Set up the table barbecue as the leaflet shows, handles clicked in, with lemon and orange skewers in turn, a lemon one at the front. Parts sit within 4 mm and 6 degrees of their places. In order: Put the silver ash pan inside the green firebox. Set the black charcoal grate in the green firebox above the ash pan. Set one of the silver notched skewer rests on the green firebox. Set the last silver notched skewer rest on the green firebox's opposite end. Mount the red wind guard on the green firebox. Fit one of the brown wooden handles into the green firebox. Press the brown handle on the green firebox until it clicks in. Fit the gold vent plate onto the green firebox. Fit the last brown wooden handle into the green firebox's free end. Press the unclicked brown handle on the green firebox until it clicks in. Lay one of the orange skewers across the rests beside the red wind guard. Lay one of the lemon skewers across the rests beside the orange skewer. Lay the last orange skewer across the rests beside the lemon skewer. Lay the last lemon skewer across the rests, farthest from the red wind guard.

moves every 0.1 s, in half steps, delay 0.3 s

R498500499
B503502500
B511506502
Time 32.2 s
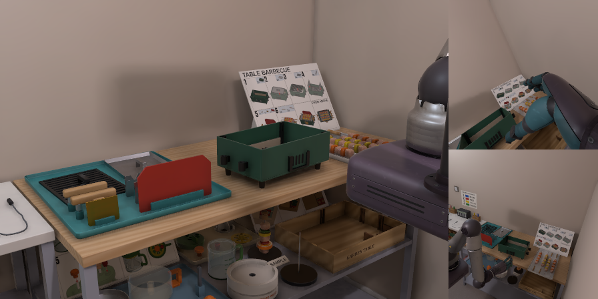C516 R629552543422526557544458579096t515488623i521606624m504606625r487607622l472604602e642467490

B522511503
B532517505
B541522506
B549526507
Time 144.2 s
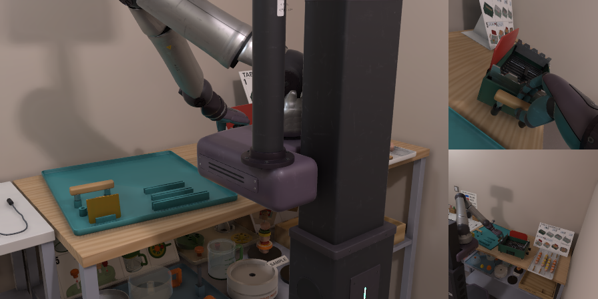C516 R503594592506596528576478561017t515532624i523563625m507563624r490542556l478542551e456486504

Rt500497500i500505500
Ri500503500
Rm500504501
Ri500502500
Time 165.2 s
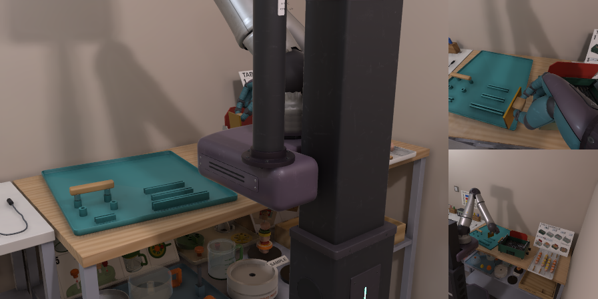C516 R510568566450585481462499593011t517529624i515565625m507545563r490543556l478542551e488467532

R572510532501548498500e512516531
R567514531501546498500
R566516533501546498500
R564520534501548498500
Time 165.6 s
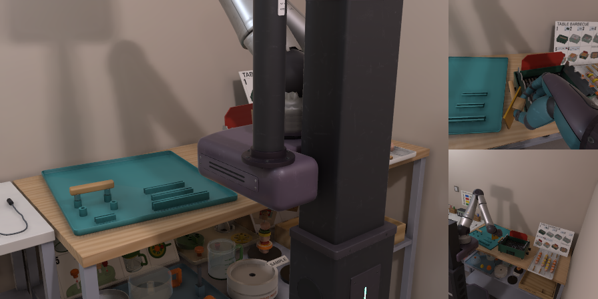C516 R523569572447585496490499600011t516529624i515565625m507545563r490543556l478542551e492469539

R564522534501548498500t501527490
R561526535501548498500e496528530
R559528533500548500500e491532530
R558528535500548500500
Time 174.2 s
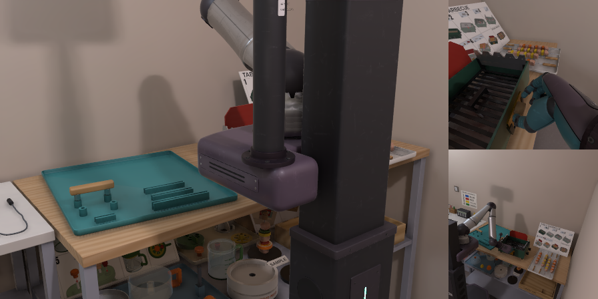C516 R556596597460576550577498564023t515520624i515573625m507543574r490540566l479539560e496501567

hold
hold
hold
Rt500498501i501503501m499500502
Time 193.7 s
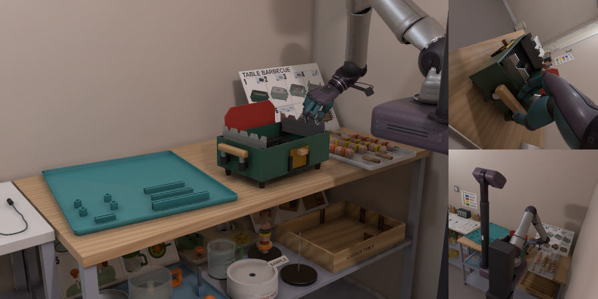C516 R570594649461591514431482430027t515525624i523566624m506569625r490539564l478540557e595478616

R498488499496500500500
R501488510489500498500i502513502l501499501
R505494522481500496500i501512501
R508506526479500497500
R506516520485500498500i500501500
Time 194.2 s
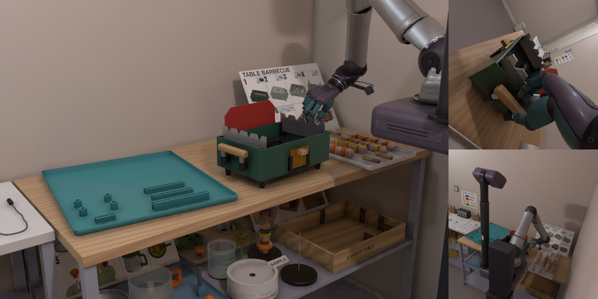C516 R570593649462591513431481430029t515525624i524570626m506569625r490540566l478540559e595478615

R505516510i499491499
R505512503498500499500i499487499
R503510502i499484499
Ri499482498
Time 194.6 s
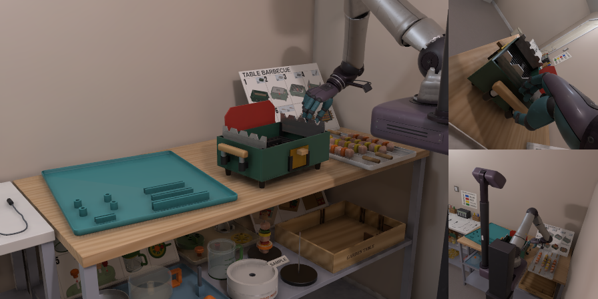C516 R571594652463593502431474432035t515525624i525582626m506569625r490540566l479539560e596483620

Ri498480497
Ri498478497
R505512503i498483497
R503508499i501500500
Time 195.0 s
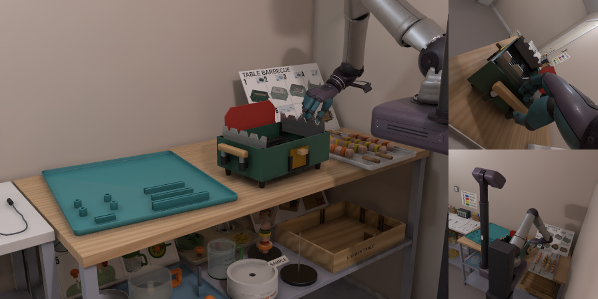C516 R570594652462593501431473432032t515525624i524576626m506569625r490540566l479539560e596484621

R503514499i501502500
R503520499i501503501
R503522499
R503526499i500500501
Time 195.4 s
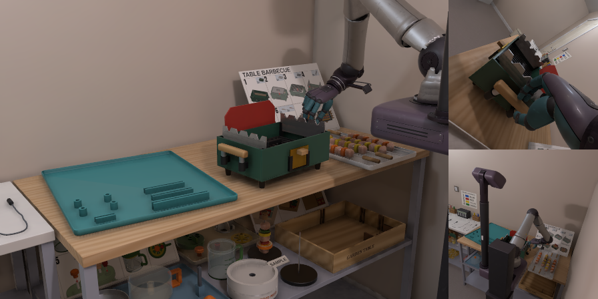C516 R571595653463593502431474432027t515525624i523565624m506569625r490540566l479539560e596484621

R501530498i501500501
R501534498
R500500500500500500500
R498500499502500497500i502499502
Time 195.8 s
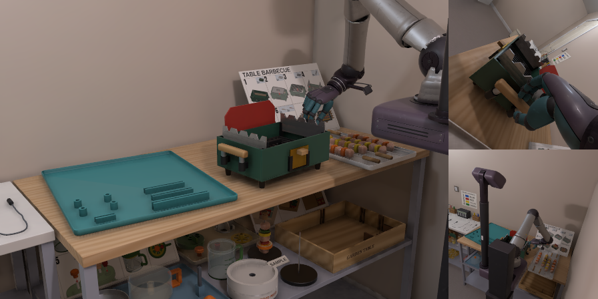C516 R571595653462592501431472433028t515525624i523568624m506569625r490540566l479539560e596485622

hold
hold
hold
Ri500502500
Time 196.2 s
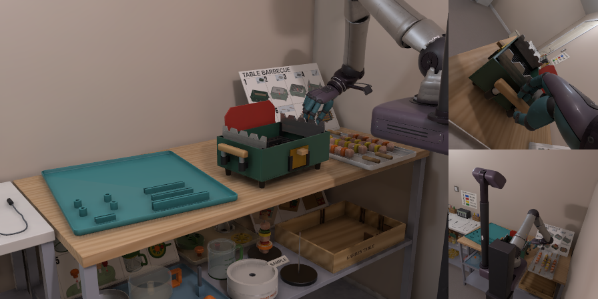C516 R571595653462592500431472433028t515525624i524567626m506569625r490540566l479539560e596485622

R502502497
R502490497504500498500
R502472497i501502500
R508444502504504500500i500501500
R518424509504510500500t500495500i500505500m500504500
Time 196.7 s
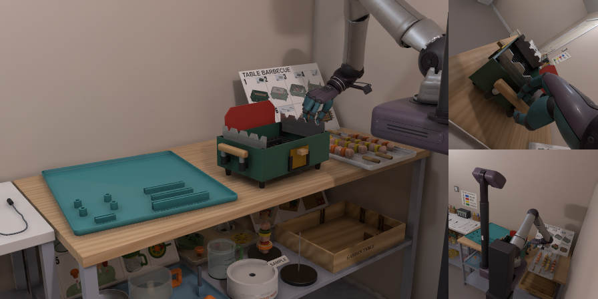C516 R571595653463593501431473433028t515525624i524567626m506569625r490540566l479539560e596485622

R522434513501522503500
R522460511497534505500
R519486507495542509500t500499500
R516498505495546509500
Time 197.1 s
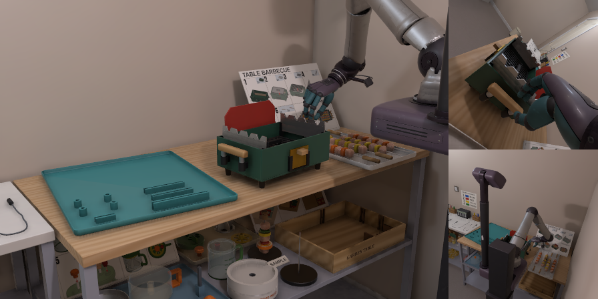C516 R572587653463593504430475434030t515524624i524570626m506570625r490540566l479539560e597479617

R514504504492546509500
R512506503492546509500
R512508503492546509500
R513508501495546509500
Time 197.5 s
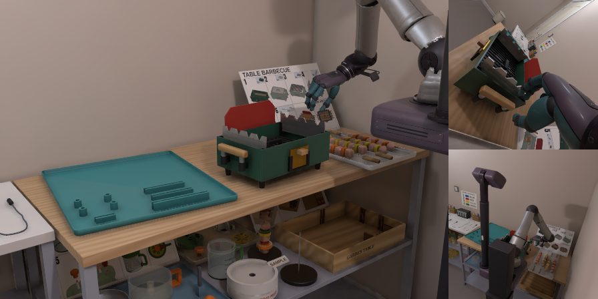C516 R575583655461592511417471452037t515521624i524573626m506573626r490540566l479539560e602473615

R513508501495546509500
R512508503495546509500
R511508502493544508500
R511508502493544508500
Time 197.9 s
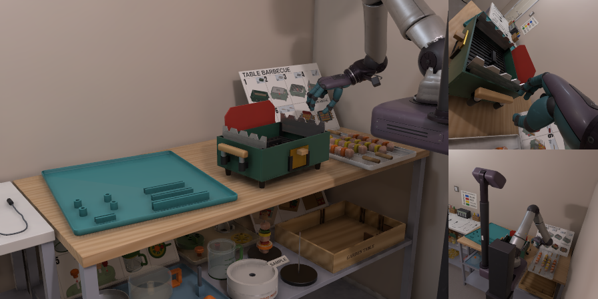C516 R577584656460590517409464478037t515521624i524573626m506573626r490540566l479539560e604472615

R511510502496546507500
R511510502496546507500
R512510500496546507500
R512508500494546506500
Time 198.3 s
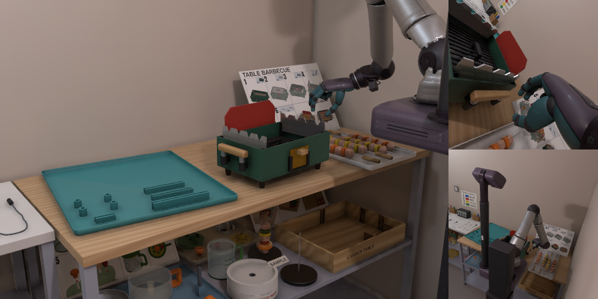C516 R579585657462589525409460505037t515521624i524573626m506573626r490540566l479539560e606471614

R509508501494546506500e484500492
R509508501495546504500
R509510501497546505500
R511510502497546505500
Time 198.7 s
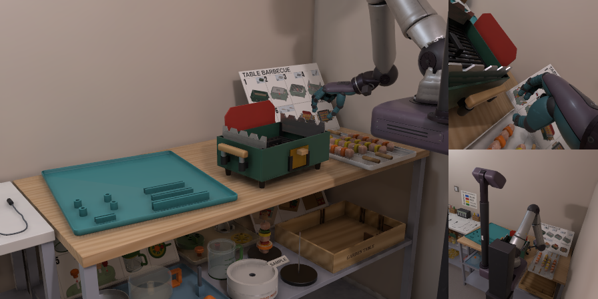C516 R581587658466588532416456531037t515521624i524573626m506573626r490540566l479539560e606470614

R511510502497548505500
R510508503495546504500
R508508502495546504500
R508508502495546504500
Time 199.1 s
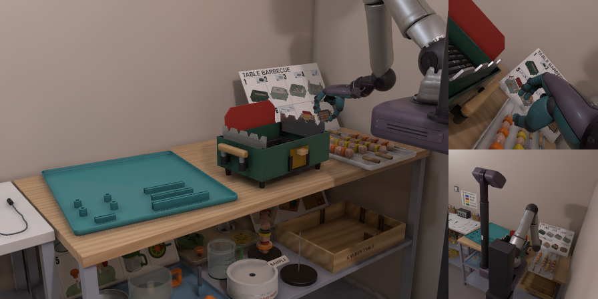C516 R582589659473589538430455555037t515521624i524573626m506573626r490540566l479539560e602471612

R510510503495548504500
R510510503495548504500
R510508503494546506500
R510508503494546506500
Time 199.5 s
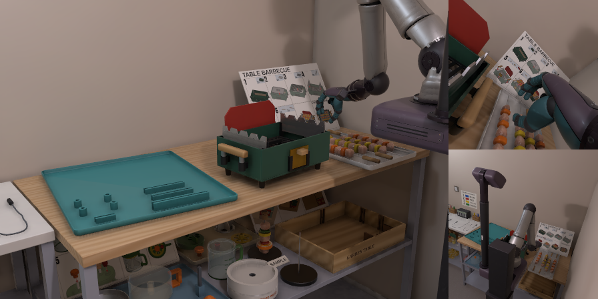C516 R584591660482589542449455574037t515521624i524573626m506573626r490540566l479539560e598471610

R509508505494546506500
R509508505494546506500
R510508503494546506500
R510510503494546506500
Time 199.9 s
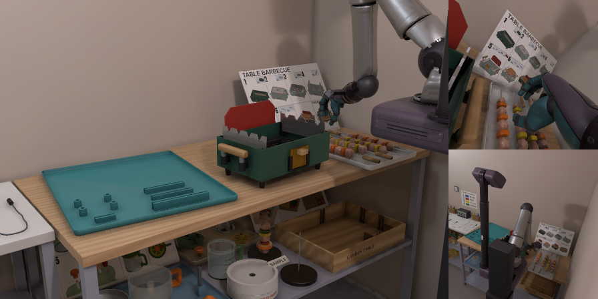C516 R586592661491590542474457586037t515521624i524573626m506573626r490540566l479539560e593471606

R511510504493546508500
R510510506493546508500
R510508506492546509500
R511508504492546509500
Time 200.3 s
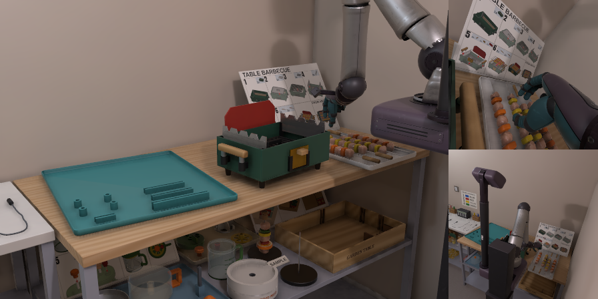C516 R587594661499592540500460592037t515521624i524573626m506573626r490540566l479539560e588472602

R511510504492546509500
R510510506491546511500
R510512506491544511500
R512512507491544511500
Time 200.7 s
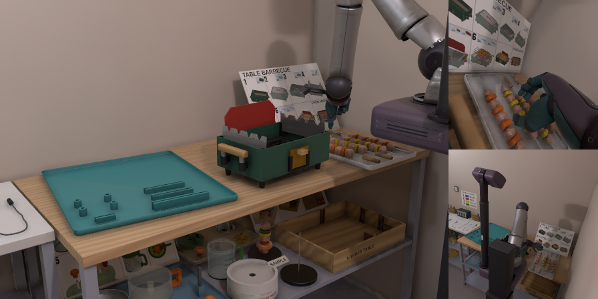C516 R589596662505593535528465589037t515521624i524573626m506573626r490540566l479539560e586472600

R513518506491544511500
R513522506491546511500
R513536506491544511500
R512550507492540509500
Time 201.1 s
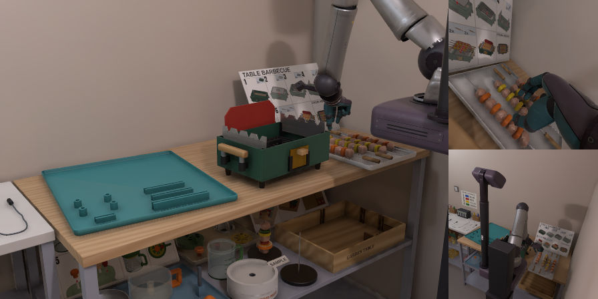C516 R591598663507595529553472580037t515521624i524573626m506573626r490540566l479539560e586473602

R509554505493528508500
R505548503
R504530500
hold
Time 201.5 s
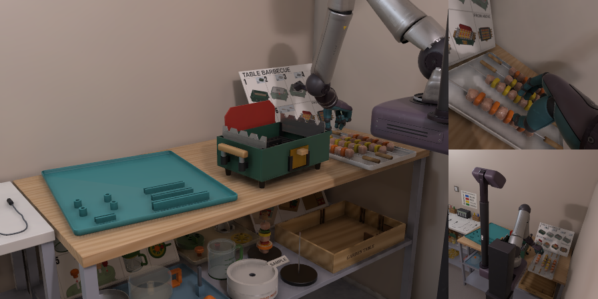C516 R592604664508597522574480564037t515521624i524573626m506573626r490540566l479539560e586478608

hold
R503500499500500500500
hold
hold
